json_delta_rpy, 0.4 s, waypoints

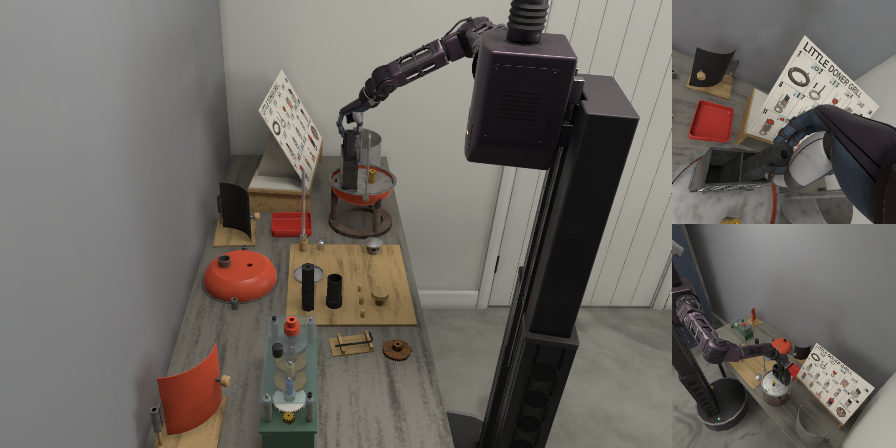R 442 -470 307, -1 -1 -100, 96 -28 -1, 26, tips 13 19 105, 21 57 106, 5 57 105, -9 36 47, -18 35 43. Base. Camera 170 1115 983, 16 -84 -52, -98 -20 3

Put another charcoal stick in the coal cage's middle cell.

{"arm": {"position": {"x": 0.0, "y": -0.2, "z": -33.7}, "rotation": {"roll": -0.4, "pitch": -0.1, "yaw": -0.7}, "grip": 0.13, "thumb": {"thumb_x": 1.5, "thumb_y": 14.8, "thumb_z": -3.1}, "index": {"index_x": -0.9, "index_y": -7.0, "index_z": -1.8}, "middle": {"middle_x": 0.4, "middle_y": -6.4, "middle_z": -2.1}, "ring": {"ring_x": -0.2, "ring_y": 0.3, "ring_z": -0.1}, "little": {"little_x": 0.5, "little_y": -0.8, "little_z": 0.7}}, "base": {"forward": -0.1, "left": 0.1, "turn_left": 0.0}}
